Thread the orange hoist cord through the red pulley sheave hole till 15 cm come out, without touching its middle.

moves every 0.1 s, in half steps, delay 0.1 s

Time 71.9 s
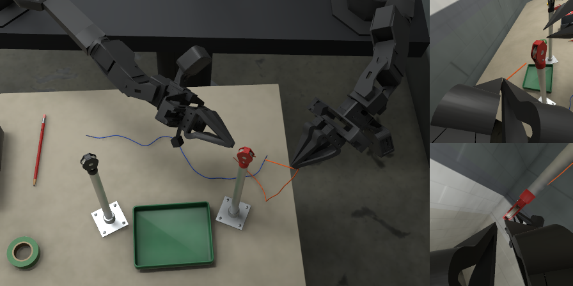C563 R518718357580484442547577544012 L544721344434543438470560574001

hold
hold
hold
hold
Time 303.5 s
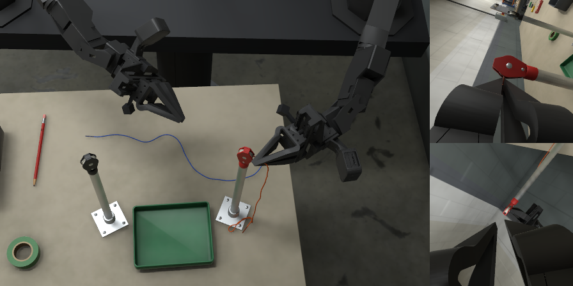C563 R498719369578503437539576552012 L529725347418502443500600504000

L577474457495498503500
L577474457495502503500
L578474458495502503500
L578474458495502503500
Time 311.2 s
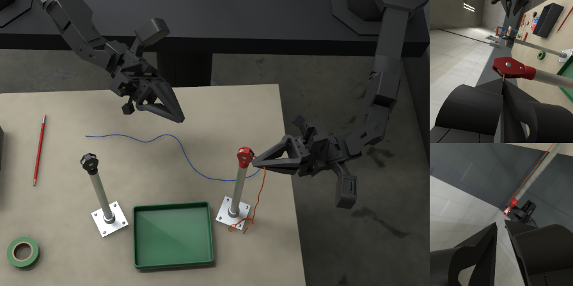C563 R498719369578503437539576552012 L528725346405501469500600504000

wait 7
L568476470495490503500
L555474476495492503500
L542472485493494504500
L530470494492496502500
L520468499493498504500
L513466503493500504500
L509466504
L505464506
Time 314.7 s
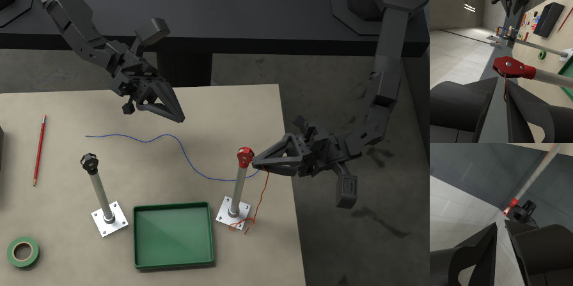C563 R498720369578504438539576553012 L528725346405501469500600503012

R435454540500504500500 L528450528
R414450551500506500500 L540448538
R402456559503506501500 L541442546489494505500
R399466562503506501500 L537444551491486505500
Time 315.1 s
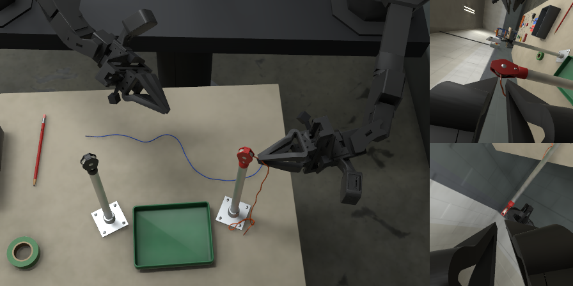C563 R488720376576509436537575555012 L532725350405501469500600502012

R399470567503506501500 L532448553491476505500
R402474568501506502500 L530450554494468505500
R402476568500506500500 L531454556494464505500
R404480567500506500500 L530456559494462505500
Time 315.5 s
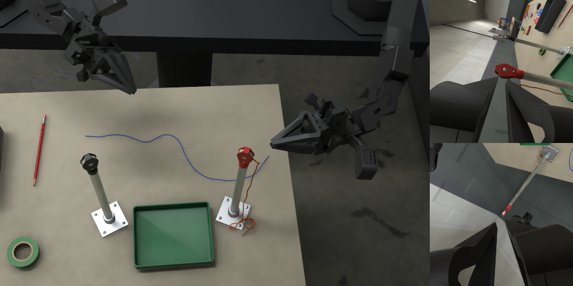C563 R473721386574514434536574556012 L537723357410500456499600500012

R405482564499506498500 L532458558496462505500
R410482561498508496500 L532460553496464505500
R422482553498506496500 L528462546496468506500
R439482542498506496500 L524466539496474506500
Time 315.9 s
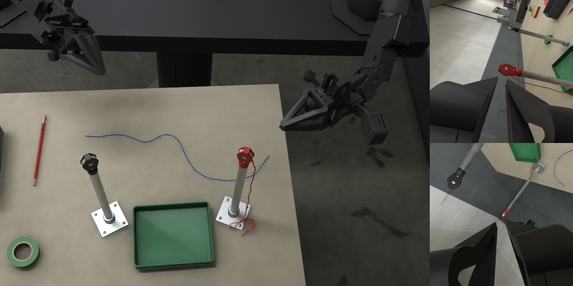C563 R459722395571516432537574556012 L542722365421499439499600500012

R456480532 L518468531496482506500
R469480523 L514468522496488505500
hold
L505468511495496503500
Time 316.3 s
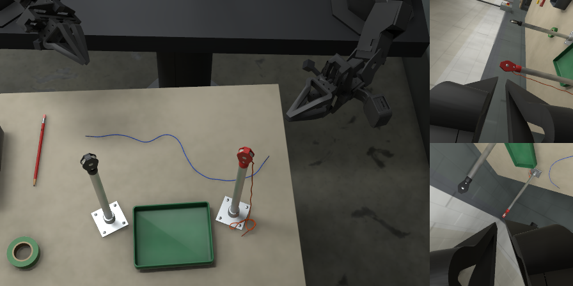C563 R454722399570517431538573556012 L544722368426499432498600501012

hold
hold
hold
hold
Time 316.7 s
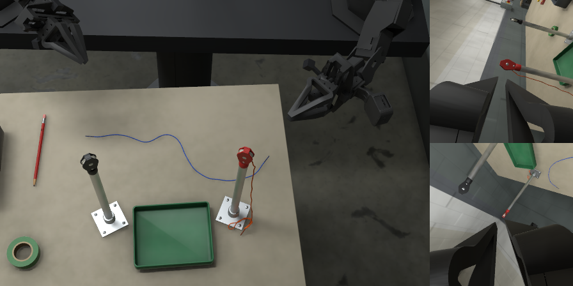C563 R454722399570517431538574556012 L545723368427499432498600501012

hold
hold
hold
hold
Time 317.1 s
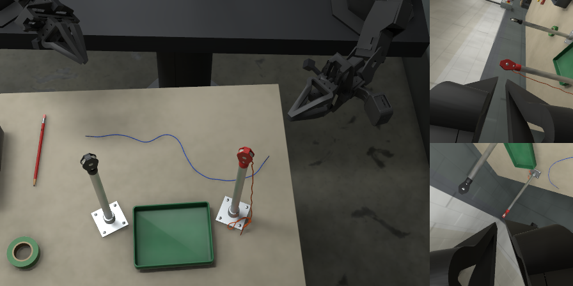C563 R454722399570517431538574556012 L545723368427499432498600501012

hold
hold
hold
hold
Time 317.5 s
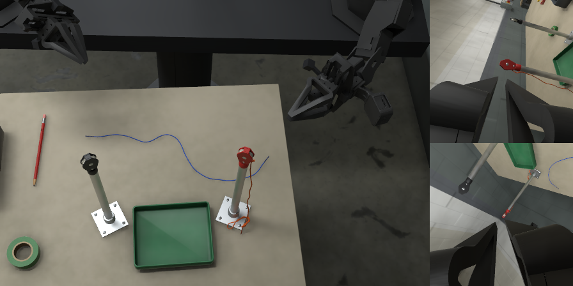C563 R454722399570517431538574556012 L545723368427499432498600501012

hold
hold
hold
hold
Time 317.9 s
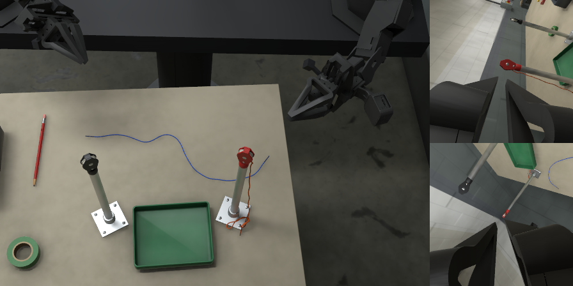C563 R454722399570517431538574556012 L545723368427499432498600501012

hold
hold
hold
hold
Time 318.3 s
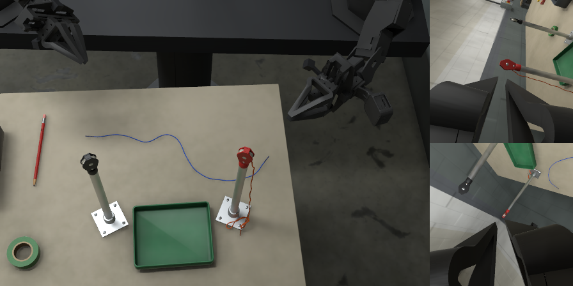C563 R454722399570517431538574556012 L545723368427499432498600501012

hold
hold
hold
hold
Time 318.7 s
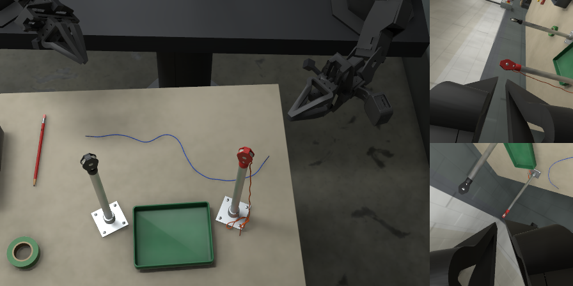C563 R454722399570517431538574556012 L545723368427500432498600501012

hold
hold
hold
hold
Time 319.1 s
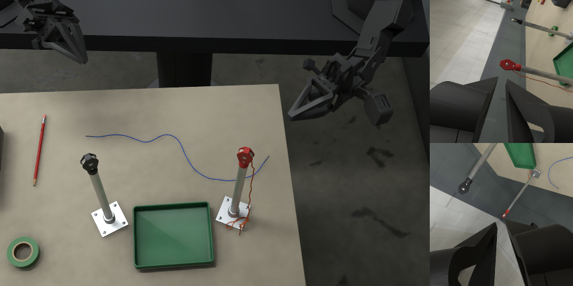C563 R454722399570517431538574556012 L545723368427500432498600501012

hold
hold
hold
hold
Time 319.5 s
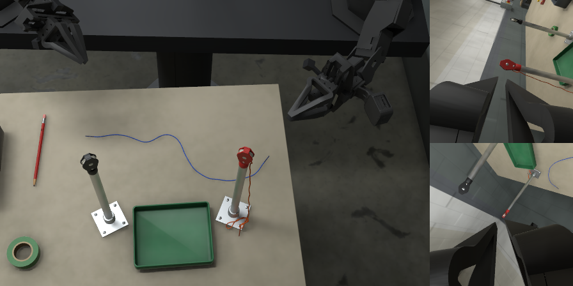C563 R454722399570517431538574556012 L545723368427500432498600501012

hold
hold
hold
R495478503
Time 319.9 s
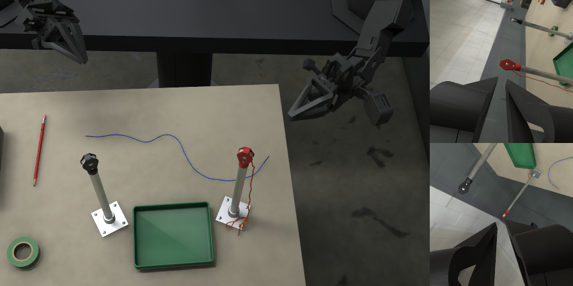C563 R454722399570517431538574556012 L545723368427500432498600501012

hold
hold
hold
hold
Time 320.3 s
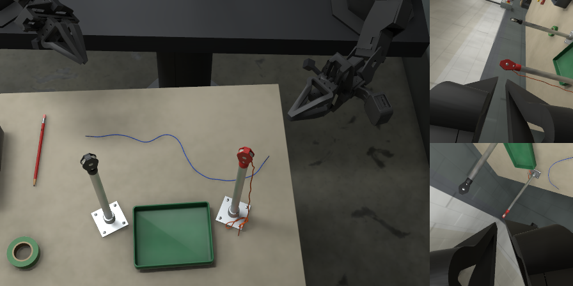C563 R454722399570517431538574556012 L545723368427500432498600501012

hold
hold
hold
hold
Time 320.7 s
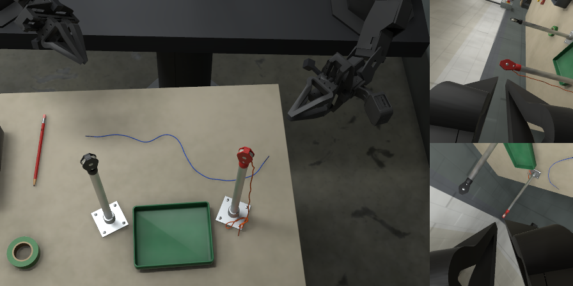C563 R454722399570517431538574556012 L545723368427500432498600501012

hold
hold
hold
hold
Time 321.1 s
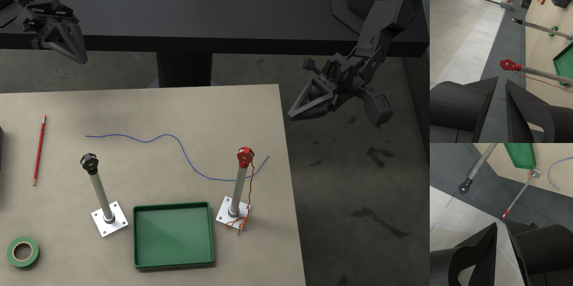C563 R454722399570517431538574556012 L545723368427500432498600501012

hold
hold
hold
hold
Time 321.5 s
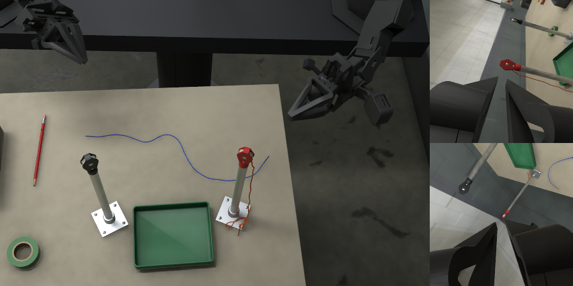C563 R453722399570517431538574556012 L545723368427500432498600501012

hold
hold
hold
hold
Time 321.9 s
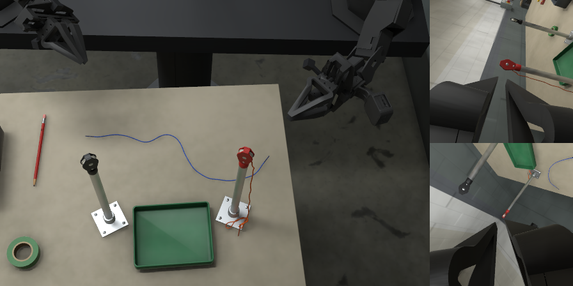C563 R453722399570517431538574556012 L545723368427500432498600501012

hold
hold
hold
hold
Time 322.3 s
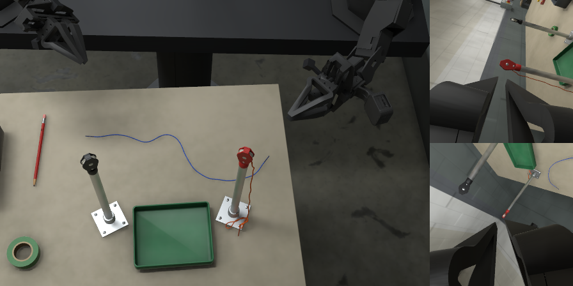C563 R453722399570517431538574556012 L545723368427500432498600501012

hold
hold
hold
hold
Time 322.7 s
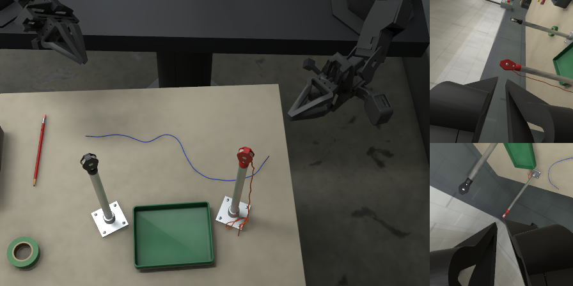C563 R453722399570517431538574556012 L545723368427500432498600501012

hold
hold
hold
hold
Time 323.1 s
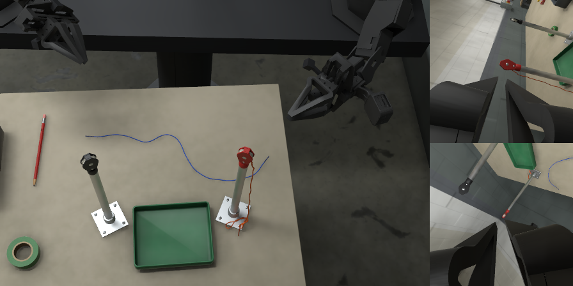C563 R453722399570517431538574556012 L545723368427500432498600501012

hold
hold
hold
hold
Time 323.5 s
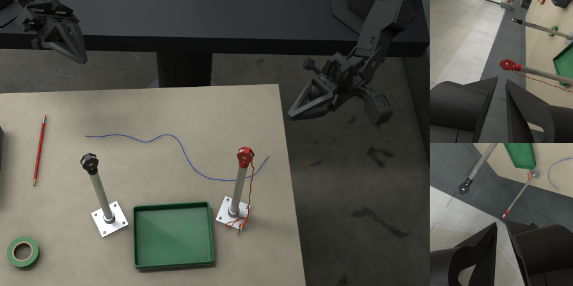C563 R453722399570517431538574556012 L545723368427500432498600501012

hold
hold
hold
hold
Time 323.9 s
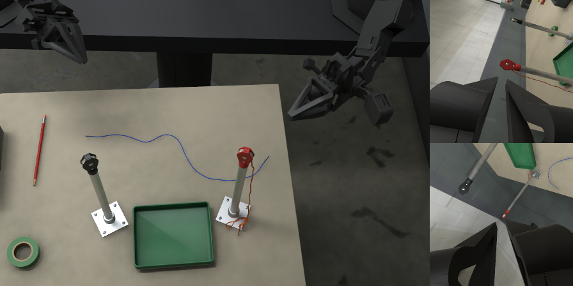C563 R453722399570517431538574556012 L545723368427500432498600501012

hold
hold
hold
hold
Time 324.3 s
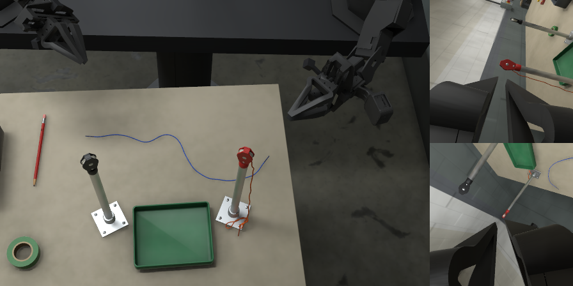C563 R453722399570517431538574556012 L545723368427500432498600501012

hold
hold
hold
hold
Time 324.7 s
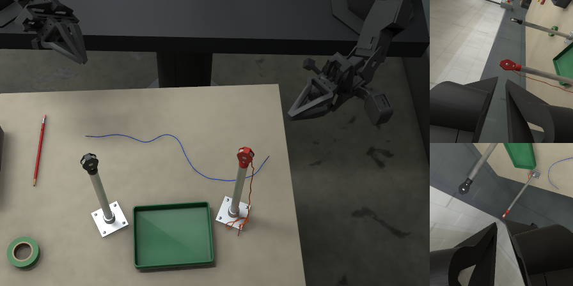C563 R453722399570517431538574556012 L545723368427500432498600501012

hold
hold
hold
hold
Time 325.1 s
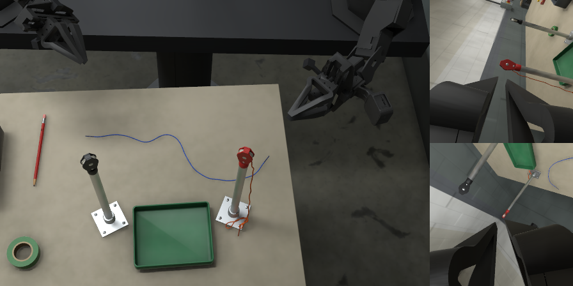C563 R453722399570517431538574556012 L545723368427500432498600501012

hold
hold
hold
hold
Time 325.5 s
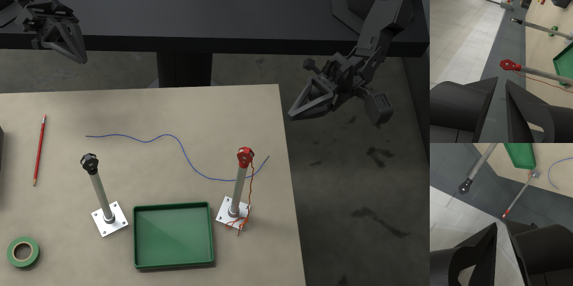C563 R453722399570517431538574556012 L545723368427500432498600501012

hold
hold
hold
hold
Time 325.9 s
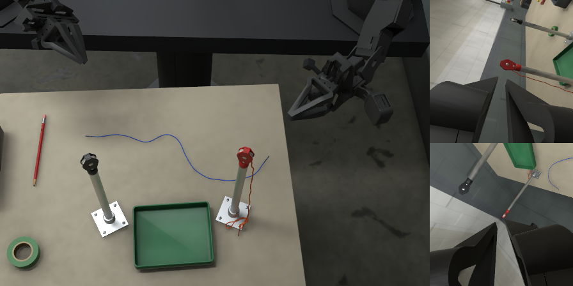C563 R453722399570517431538574556012 L545723368427500432498600501012

hold
hold
hold
L496478500499500507500
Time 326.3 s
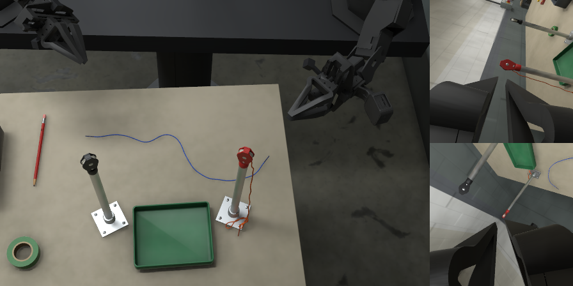C563 R453722399570517431538574556012 L545723368427500432498600501012

L493490495506500512500
L488500490517498520500
L486508487525498528500
L486508485530498532500
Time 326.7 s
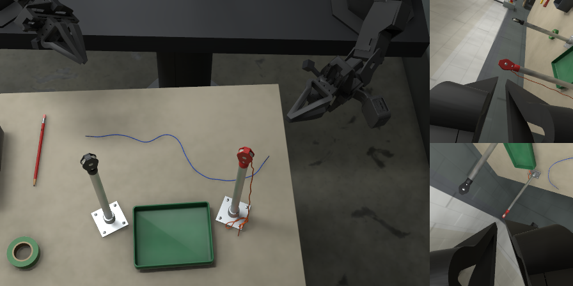C563 R453722399570517431538574556012 L544725367428500431490599511012

L486508485531498534500
L487508484531498534500
L487508484531498534500
L488506486532498536500
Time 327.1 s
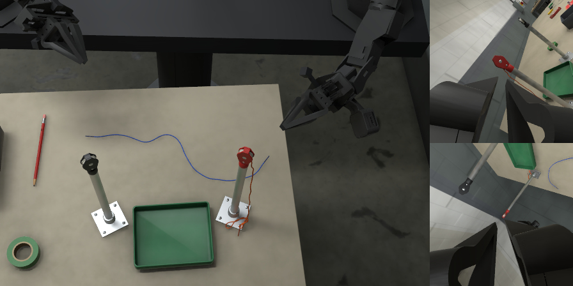C563 R453722399570517431538574556012 L542729365428501430472591530012

L488506486532498536500
L488506486531498534500
L486508485531498534500
L486508487531498534500
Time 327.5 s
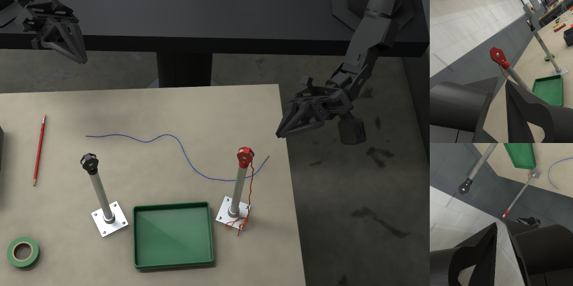C563 R453722399570517431538574556012 L541734363429503429456576547012

L485508488531498534500
L485506488531498534500
L485506488531498534500
L486506487531496534500
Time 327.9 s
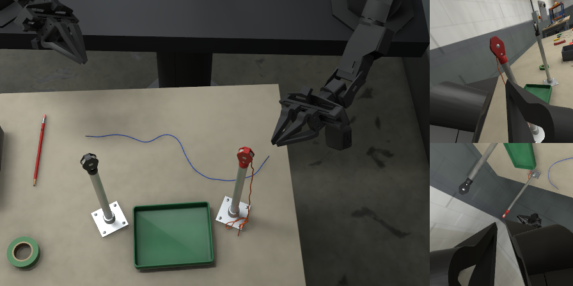C563 R453722399570517431538574556012 L539738362430505429443556560012

L486506485531496534500
L486506485531496534500
L486504485531498534500
L486506487531498534500
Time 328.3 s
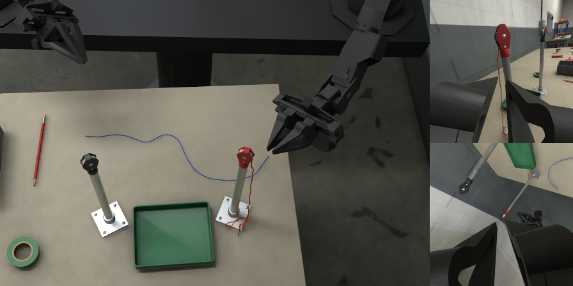C563 R453722399570517431538574556012 L537742360430506429434531568012

L486504487531498534500
L486502487526498529500
L486498489522498525500
L488492490514500518500
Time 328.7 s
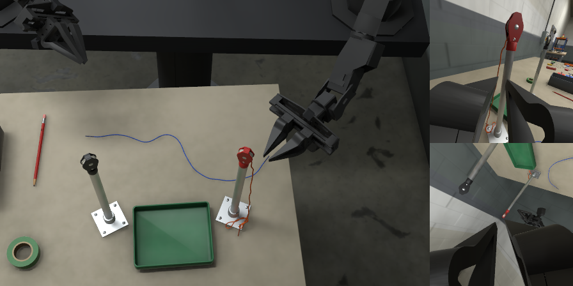C563 R453722399570517431538574556012 L536745359430508429429507570012

L492488493506500512500
L495486494502500508500
hold
L495480496
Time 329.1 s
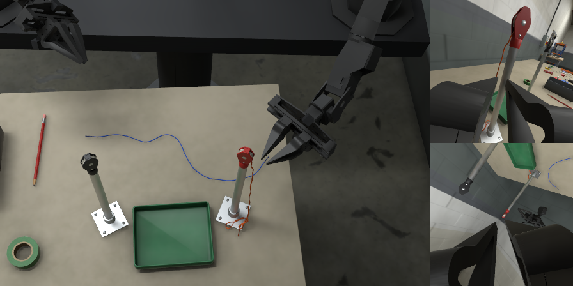C563 R453722399570517431538574556012 L536747358430509429429501570012

hold
hold
hold
hold
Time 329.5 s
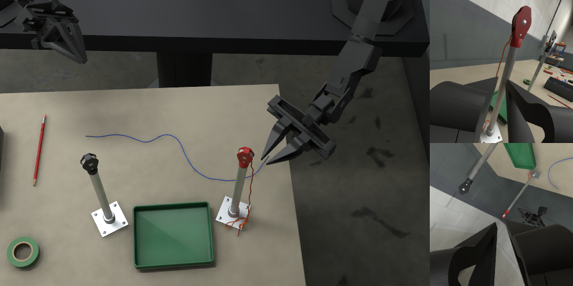C563 R453722399570517431538574556012 L536747358430509429429500570012

hold
hold
hold
hold
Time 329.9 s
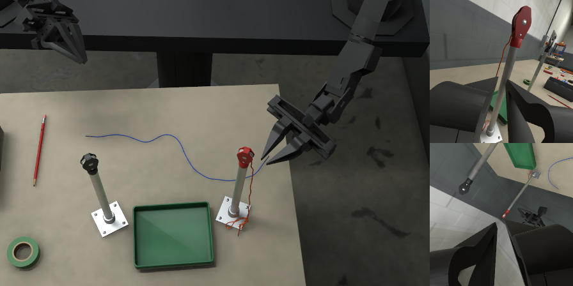C563 R453722399570517431538574556012 L536747358430509429429500570012

hold
hold
hold
hold
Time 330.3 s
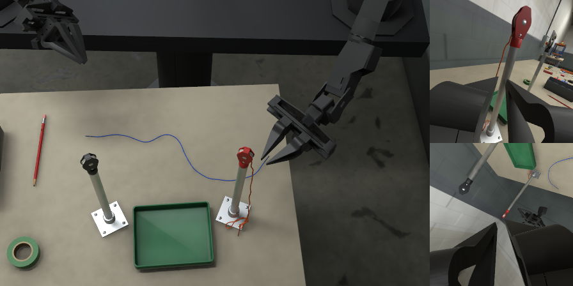C563 R453722399570517431538574556012 L536747358430509429429500570012

hold
hold
hold
hold
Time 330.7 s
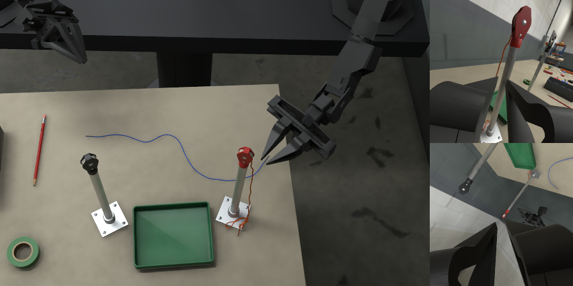C563 R453722399570517431538574556012 L536747358430509429429500570012

hold
hold
hold
hold
